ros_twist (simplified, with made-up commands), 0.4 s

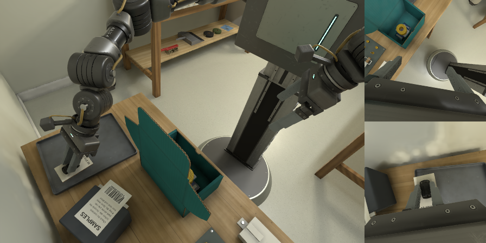R 781 -247 913, 56 -4 -83, -6 -100 0, 23. L 374 108 1121, 14 -39 -91, -96 -29 -2, 110. Base. Camera 815 157 1468, -52 -40 -75, -68 73 8

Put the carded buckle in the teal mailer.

right_twist: {linear: {x: -0.203, y: -0.019, z: 0.064}, angular: {x: 0.00, y: 0.00, z: 0.94}}
right_gripper: {position: 0.018}
left_twist: {linear: {x: 0.000, y: 0.000, z: 0.000}, angular: {x: 0.00, y: 0.00, z: 0.00}}
left_gripper: {position: 0.110}
cmd_vel: {linear: {x: 0.000, y: 0.000}, angular: {z: 0.000}}
